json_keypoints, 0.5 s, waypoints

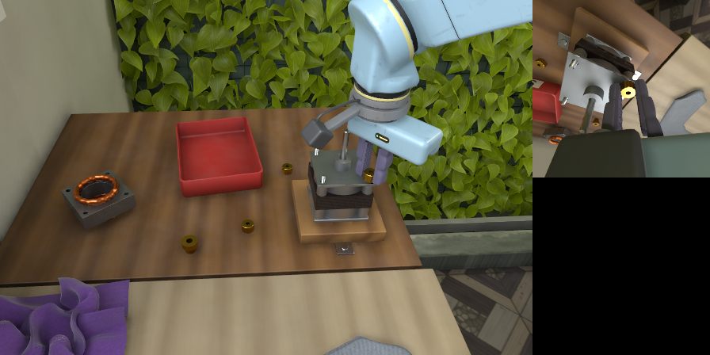R 456 -236 106, 0 0 -100, -66 75 0, 15. Camera 618 215 463, -5 -77 -63, -100 6 1
{"arm": {"points": [456.2, -235.1, 226.4, 467.6, -249.0, 106.4, 444.2, -222.3, 106.3]}}

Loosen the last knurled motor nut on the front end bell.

{"arm": {"points": [458.9, -225.7, 226.4, 468.1, -222.8, 106.4, 449.2, -229.1, 106.4]}}
